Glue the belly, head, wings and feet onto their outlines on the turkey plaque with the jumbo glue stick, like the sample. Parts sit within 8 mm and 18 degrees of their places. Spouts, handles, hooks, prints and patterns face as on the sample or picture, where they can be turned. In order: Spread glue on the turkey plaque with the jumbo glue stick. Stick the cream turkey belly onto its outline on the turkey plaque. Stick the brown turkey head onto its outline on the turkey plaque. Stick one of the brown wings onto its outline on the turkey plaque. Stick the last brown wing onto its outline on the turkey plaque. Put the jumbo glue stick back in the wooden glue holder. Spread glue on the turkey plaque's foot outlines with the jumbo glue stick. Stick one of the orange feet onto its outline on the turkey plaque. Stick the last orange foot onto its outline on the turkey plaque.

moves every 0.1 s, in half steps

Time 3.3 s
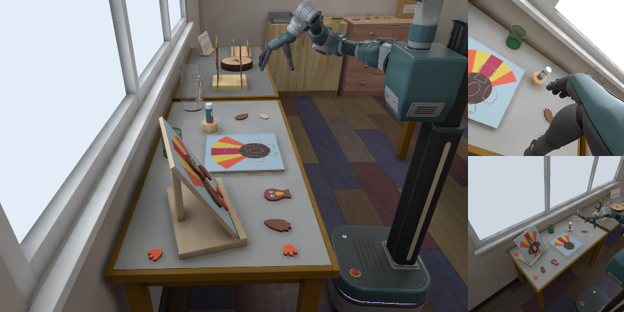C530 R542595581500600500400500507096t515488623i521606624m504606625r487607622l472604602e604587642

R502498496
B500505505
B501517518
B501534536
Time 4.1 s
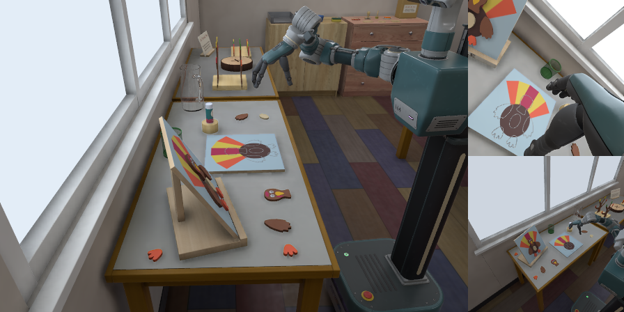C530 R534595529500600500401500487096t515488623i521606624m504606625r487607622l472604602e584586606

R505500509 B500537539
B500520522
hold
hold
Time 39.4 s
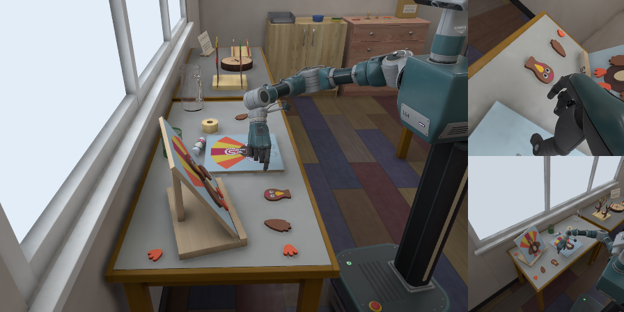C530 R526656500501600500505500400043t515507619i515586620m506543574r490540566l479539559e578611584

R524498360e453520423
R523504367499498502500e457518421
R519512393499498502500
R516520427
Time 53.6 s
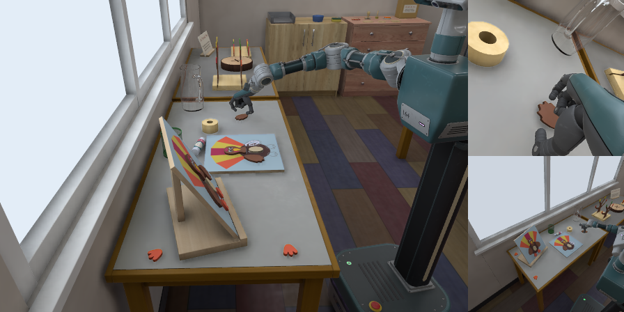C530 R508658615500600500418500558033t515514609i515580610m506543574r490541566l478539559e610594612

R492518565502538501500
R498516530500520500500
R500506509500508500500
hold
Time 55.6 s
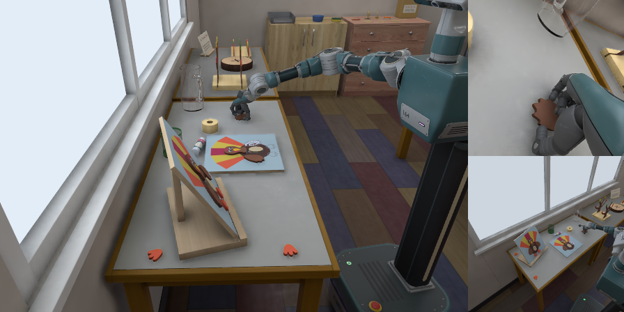C530 R507670625500600500430500572027t516518607i517576608m506543574r490541566l478539559e605599609

Rt500502500i500496499m500500498r500500498l501500499
R504500497t500505500i500494499m500500497r500500497l501500497
R504492497i501494499m500500497
R502482496500498500500t501507499i501493499m500500497r500500497l501500497
R504464488500488500500t501507498i501493498m500500497r500500497
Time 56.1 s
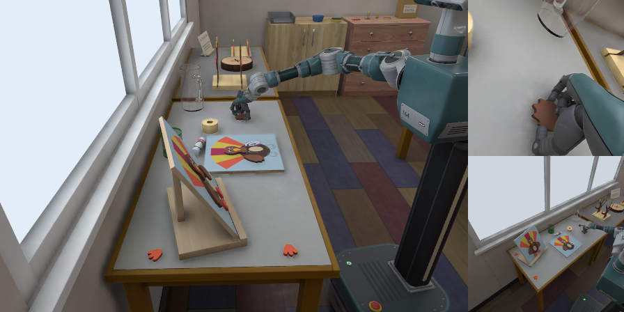C530 R507669625500600500430500572026t516518607i516574607m506543571r490541563l479540557e606598609

R506450474500472500500m500500497l500500498
R514450449500442500500m500500497r500500497l500500498
R517460426500416500500
R520474414498404499500m500500497r500501497l500501498
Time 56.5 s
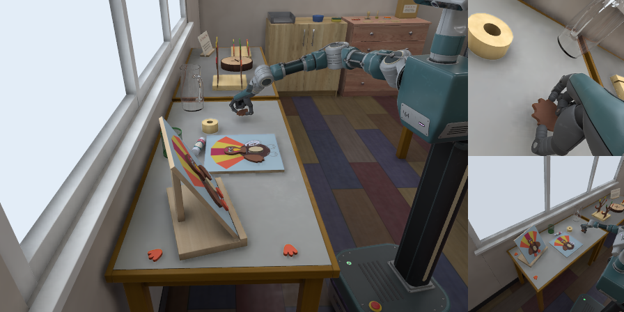C530 R509660616500600501409500542026t516518607i516574607m506543567r490540559l479540554e612593613

R518482413497402501500
R517488415497404501500
R518490418497404501500m500501498r499501498l500501499
R519492416498402499500
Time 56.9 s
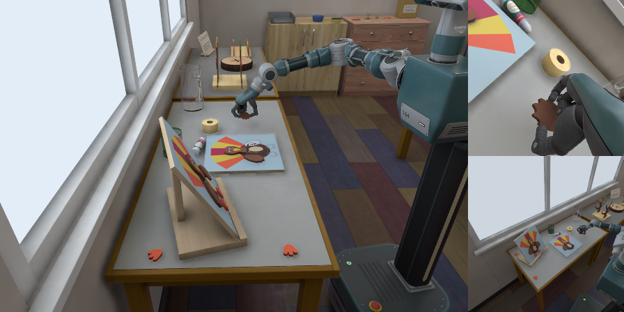C530 R512657599500600501403500477026t517518607i516574607m506544564r490541557l478541552e615591614

R519494411498400499500
R518494409496398498500
R518496409496396498500e444532473
R518498409498396499500
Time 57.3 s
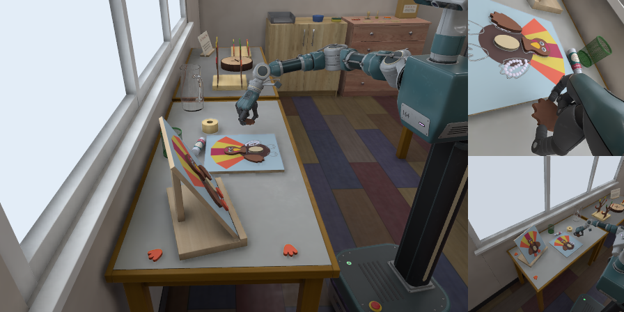C530 R515656582500600500440501420026t517518607i516574607m506544563r490542556l478541551e607596610

R518498409497396501500
R520502410498396499500
R519506411498398499500
R516510423500412500500
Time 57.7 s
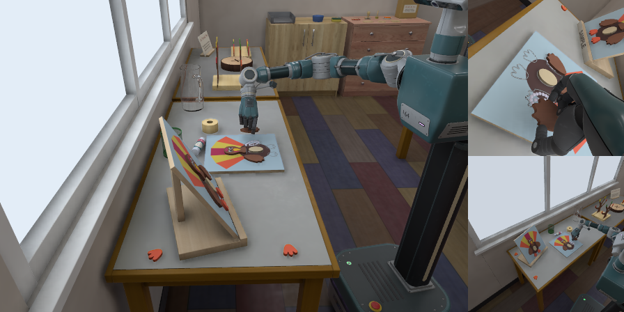C530 R519657564499600500508500400026t517518607i516574607m506544563r490542556l478541551e593603601

R512516444501434498500
R509514469501462498500
hold
R504500497
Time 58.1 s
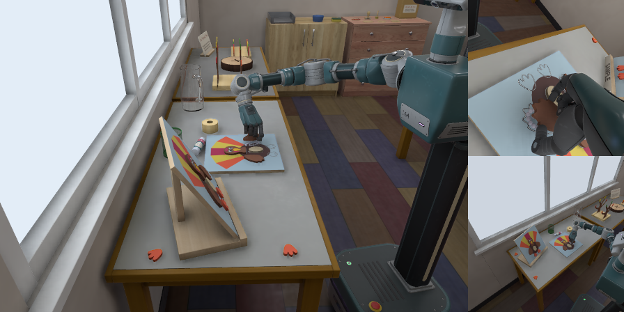C530 R520660556500600500539500408026t517518607i516574607m506544563r490542556l478541551e585606594

R503498499500500500500
hold
hold
R502516501
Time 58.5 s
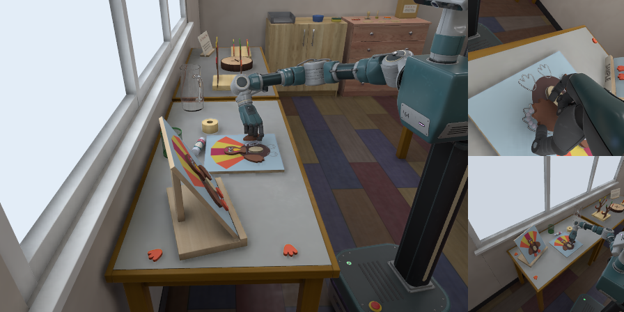C530 R520660556500600500539500408026t517518607i516574607m506544563r490542556l478541551e585606594

R501532503500498500500
R501538503
R503526499
R504514497
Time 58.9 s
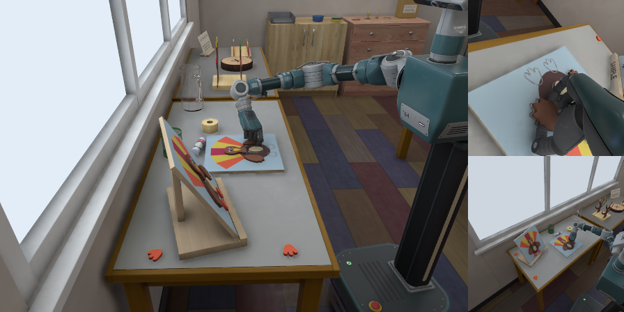C530 R520666556501600500540499408026t517518607i516574607m506544563r490542556l478541551e585609593

Rt499505499i501494499r500501500
R503500499t500502500i501498500
R503498499t500499500i500501500r500499500
R503494499t499498500r500499500e497492501
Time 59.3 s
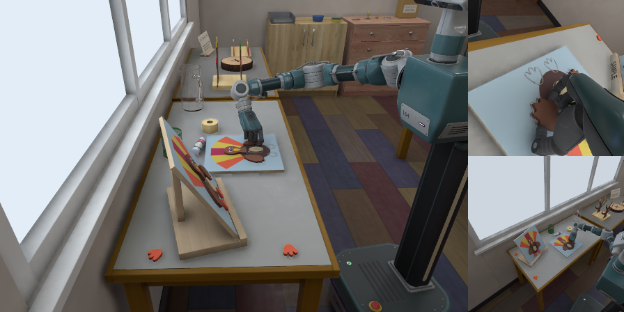C530 R520666556500600500540499408027t517518607i517575608m506544563r490542556l478541552e585609593

R503488499t499498501i499501500
R501474498t500497502i500502500
R503464499
R503450499t500499500i499502501m500499504r500499502l500499502
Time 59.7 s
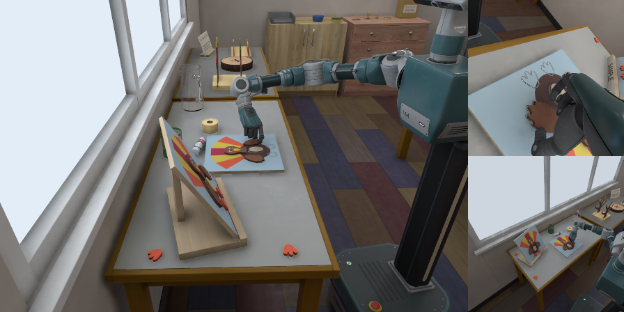C530 R520661556500600500540500408032t516514609i516578608m506544563r490541557l478541552e585606593

R503446499m500499507r500499506l500499504
R501460498m500499507l500499503
Rm500500506l501498503
Rm500500504r500500502l501498503
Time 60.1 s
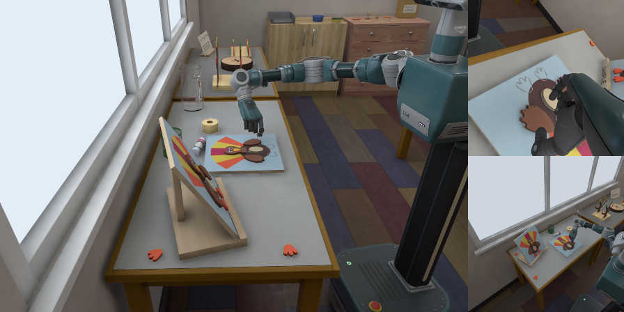C530 R520655556500600500540500408031t516515608i516579609m506543572r490540562l478539556e585604594

R503500499r500500502l501499504
Rm500500502r500500502
Rr500500502
Rr500500502
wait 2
Rt500500501i500501502
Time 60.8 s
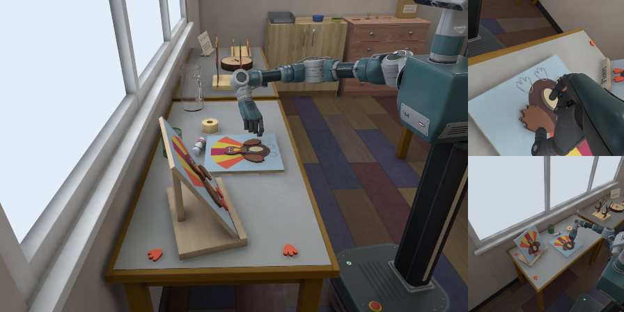C530 R520655556500600500540499408031t516515608i516579609m506543574r490540566l479539559e585604594

Rt501496507i501507509m500501511
Rt502487514i502517515m499511532
Rt499479513i505522512m499540546
Rt497479507i505514506m501559536
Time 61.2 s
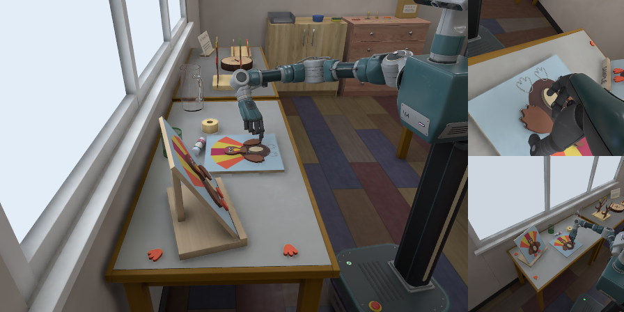C530 R520655556500600500540499408060t517502622i518598624m505556609r490540566l479539559e585604594

Rt500487502i506505501m501544516
Rt500495500i504503499m501524501
Rt500498500i502503499m500510500
hold
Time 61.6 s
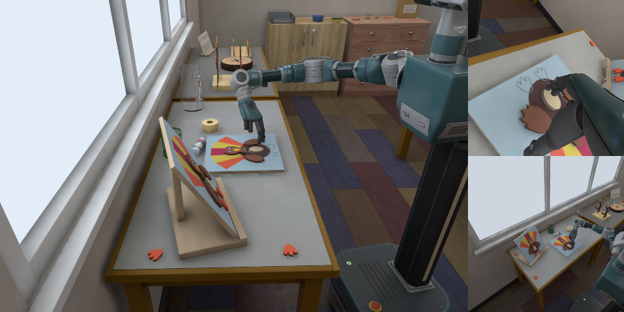C530 R520655556500600500540499408096t516489623i523604624m506602625r490540566l479539559e585604594

hold
R498492499500506500500t500505501i500489501m500491500
R492484498499512502500t500511502i500484502m500488500
R481480497501524503500t500515502i500486501m500489500
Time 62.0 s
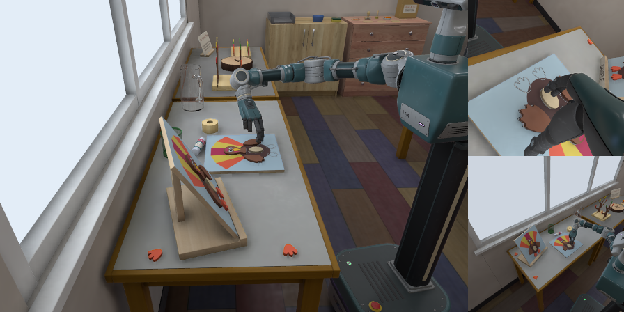C530 R519654556500600499536499407090t515492624i523595625m506598625r490540566l479539559e585604595

R472480497501534503500t500511501i500488500m500489500
R462482497500546504500i500490500m500488500
R455482496500556504500i500490500m500488500
R447486494500566504500t500502498i500491500m500488500e509492509
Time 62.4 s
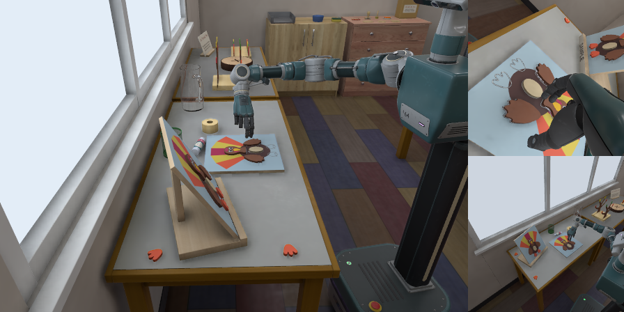C530 R511650556498600500507500400064t515504625i523581626m506584626r490540566l479539559e586603596

R442486496502572505500t500507499i500495500m500495500e509492509
R436488495503576508500t500509500i500496500m500495500e505490507
R432488493503580508500t500511500
R430490492503582508500t500501500i500498500
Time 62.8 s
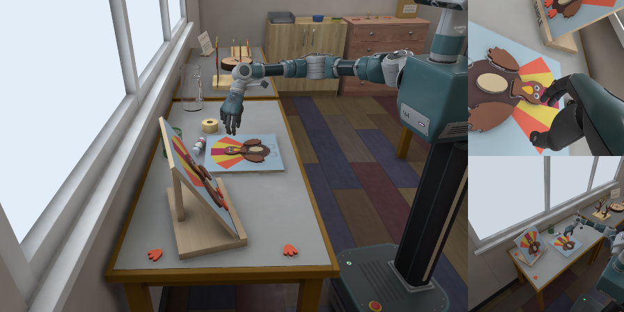C530 R498648556496600502456500410047t515513625i523575626m506576626r490540566l479539559e587601597

R428494492504584506500t500507499i500495499m500495499r500500498l500501499
R428496492506584505500t500503500i500501500m501500500r500500501l500501500
R428500492506584505500t500505499i500499499m500498499r500500501
R430502492506580505500t500502500i500503500m500502500r500500501l500500501
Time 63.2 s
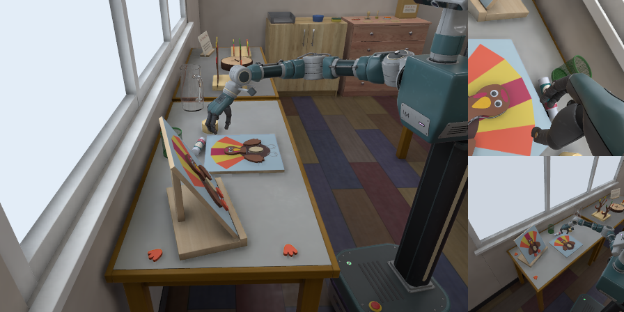C530 R484648555496600507414501449041t515518624i523573625m506574625r490540566l479540559e582600593

R435504492506576505500
R441504493507568504500e447496440
R447508494507562504500
R455508496506554501500
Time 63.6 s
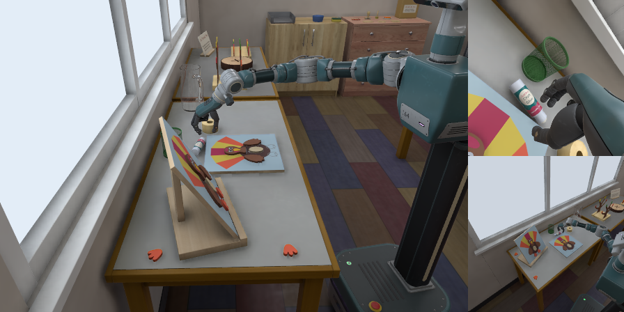C530 R471649554499599511400500495041t515519624i523575625m506575625r490540566l478539560e573600582

R464512496506544501500
R475514497504532500500
R486514497504520502500
R496508500502510501500
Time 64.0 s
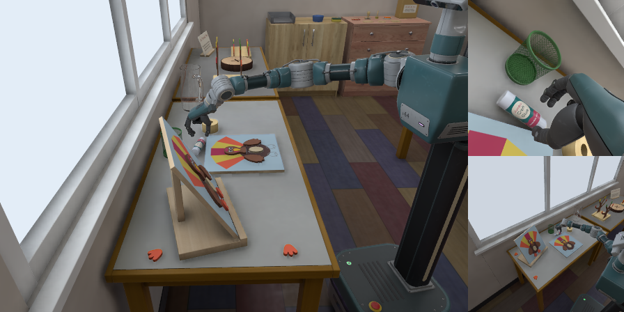C530 R465652554503599513402500519041t515519624i523575625m506575625r490540566l478539560e567601572

hold
hold
hold
R498518495
R495536493
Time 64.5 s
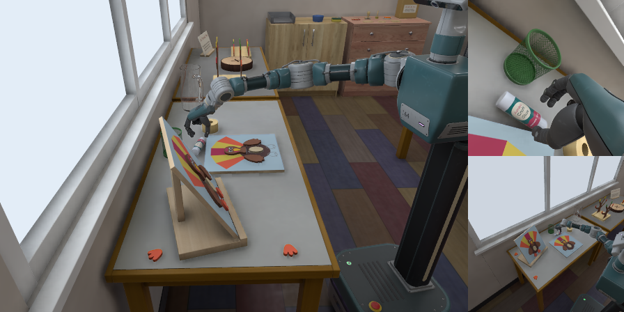C530 R465653554503599514402500521041t515519624i523575625m506575625r490540566l478539560e566601571

R495546493
R496538498t500503500i500498500m500498500
R495524502i500499500m500499500
R491512500t500510498i500496499m500496499r500500498l501500498
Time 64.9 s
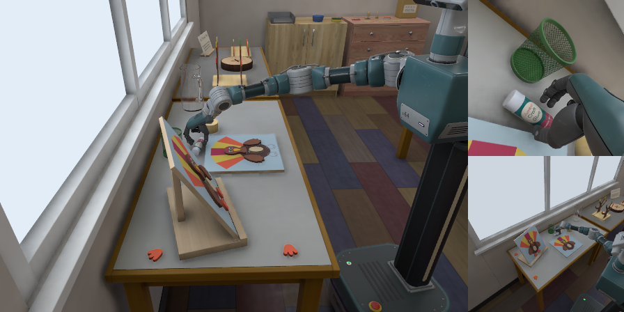C530 R463662553503599514402500520038t515521624i523574625m506574625r490540566l478539560e565605567

R492508498t500501500i500499500m501500500r500500499l501500500
R496510500t500506499i500497500m500497500r500500499l500500499
R498508499t501511498i500494499m500494499r500500497l500500498
R500506500t502519495i499490498m499490497
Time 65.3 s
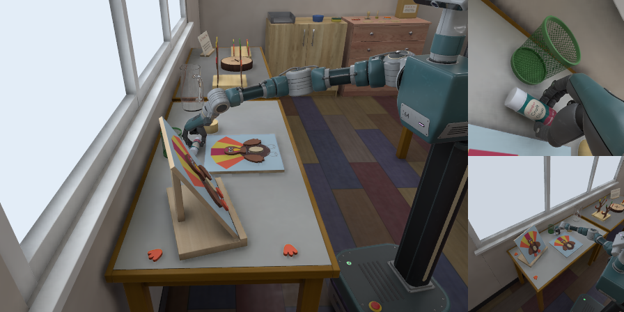C530 R461664554503599514402500520029t515527623i523570625m506571625r490540564l479539558e564605564

Rr500500497l501501497
Rt501517495i499491498m500490497r500500497
Rl501501498
Rr500500497l500500498
Rl500500498
Rr500501497l500500498
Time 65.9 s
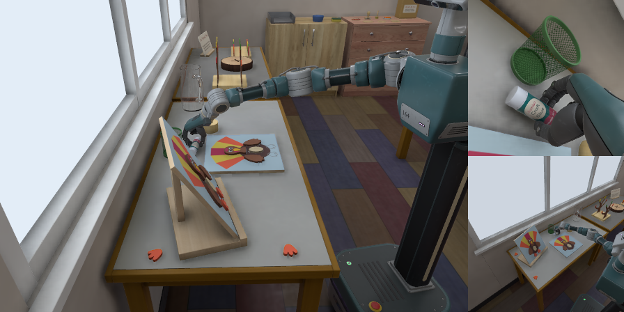C530 R461664554503599514402500520027t516528623i523569624m507570624r490540559l479540553e564606564

hold
Rl500501498
hold
R505498498r500501499
R505492498
R506480501
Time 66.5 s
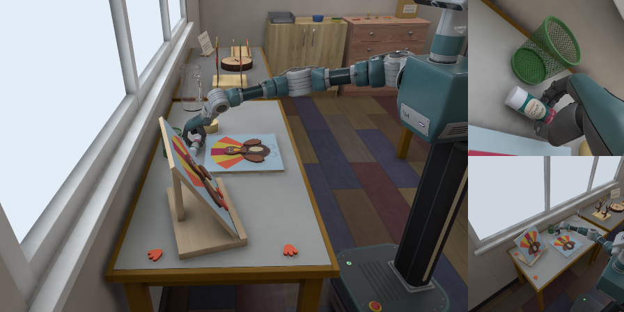C530 R461663553503599514402500520027t516528623i523569625m507570624r490542556l478541551e564605564

R506464505r499501499
R512448512497500501500
R517436520493502501500e511474537
R517436529485506504500e518476545
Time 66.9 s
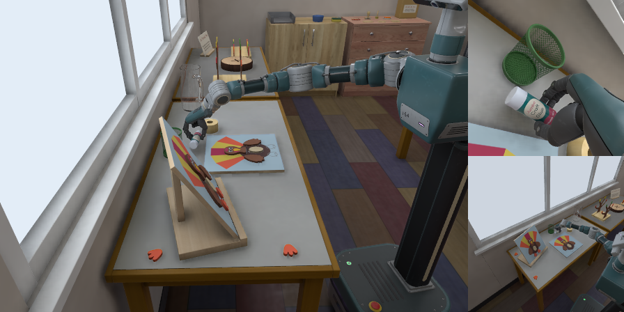C530 R463655556502599512402500521027t516528623i523569625m507570624r490542556l478541551e566602570

R515450532475512506500e521484544
R513466537466516510500
R513470542458518513500
R518472549453522515500
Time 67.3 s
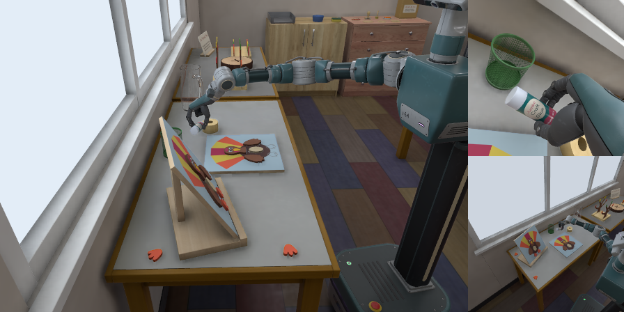C530 R465647563496599490405499530027t516528623i523569625m507570624r490542556l478541551e572600580

R520474554446524518500
R523480558443526521500
R524486561441526525500
R524490561439528528500
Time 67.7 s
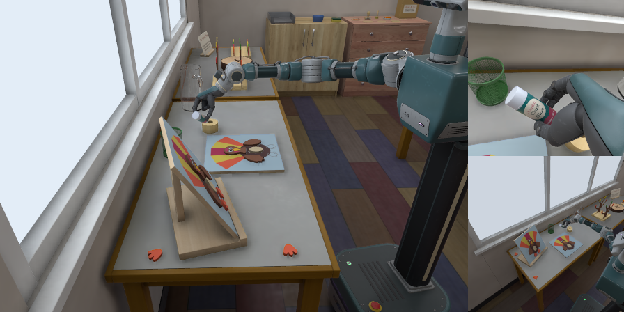C530 R468642573478587455411501546027t516528623i523569625m507570624r490542556l478541551e584604593

R525492559440528531500
R524494556442526532500
R523498554446526533500
R521504548450524533500
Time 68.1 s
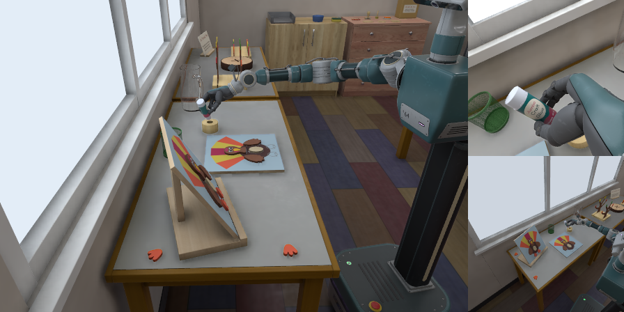C530 R471640583455560434420504559027t516528623i523569625m507570624r490542556l478541551e597608602

R519506543455522532500
R515508537461520530500
R514510531469518527500
R513514524476514522500
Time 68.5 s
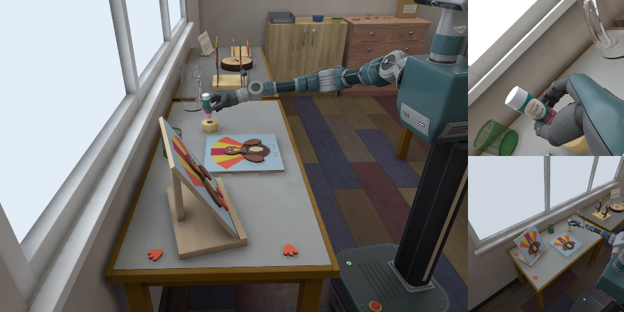C530 R473641593433525430429507570027t516528623i523569625m507570624r490542556l478541551e605619602

R510516516484508514500
R507512508489504508500
R504504502496502505500
hold
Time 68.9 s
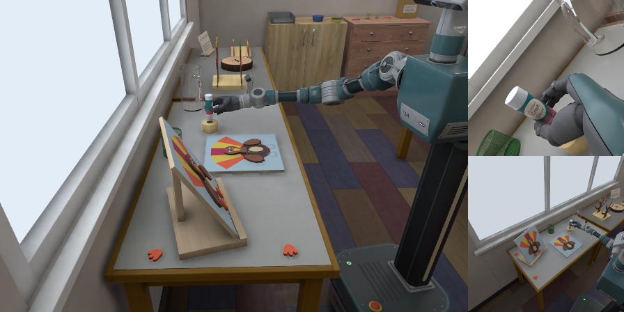C530 R474643596429514431431508572027t516528623i523569625m507570624r490542556l478541551e607630597

hold
R503496499
R503498499
R501504498
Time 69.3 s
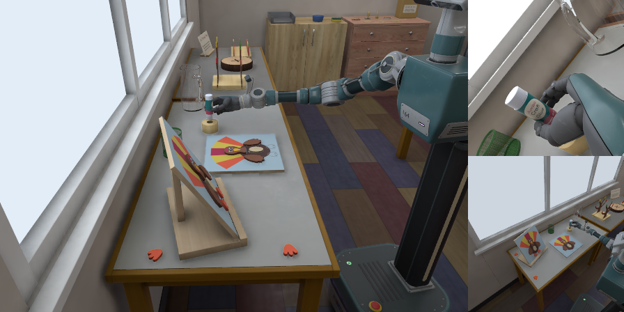C530 R474644596429514431431508572027t516528623i523569625m507570624r490542556l478541551e607630596

R501510498
R501514498
R502514496
hold
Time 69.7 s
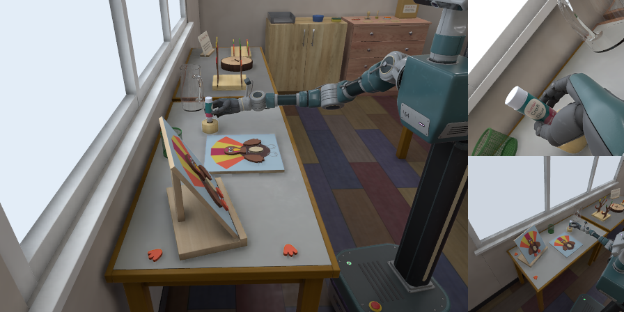C530 R474647595429514431431508572027t516528623i523569625m507570624r490542556l478541551e606633594

R503500499
hold
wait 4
R502496496
R502494496
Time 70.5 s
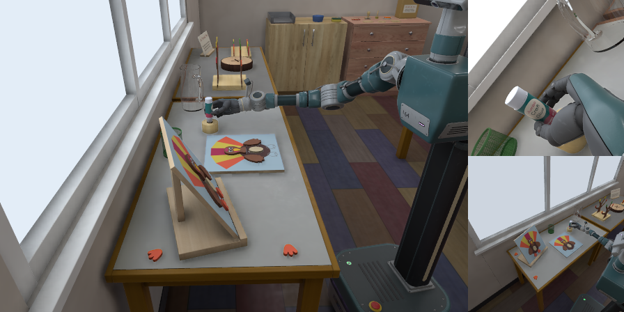C530 R474647596429514431431508572027t516528623i523569625m507570624r490542556l478541551e606633594

Rt500517495i499492499r500501500
hold
hold
hold
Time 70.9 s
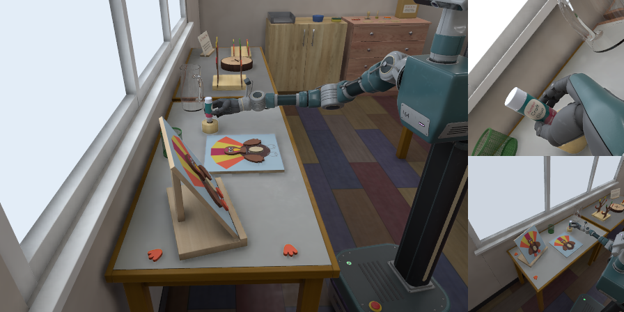C530 R474647595429514431431508572027t515528623i523569625m507570625r490543556l478541551e606633594

R503498499
R503500499
R504502497
R504502497
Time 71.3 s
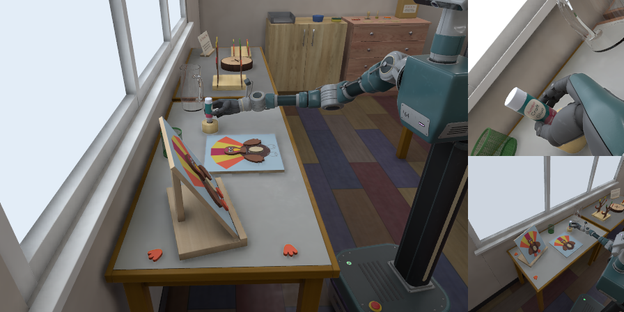C530 R474647596429514431431508572027t515528623i523569625m507570625r490543556l478541551e606633594

R504502497
R503502499
R503502499
R503502499
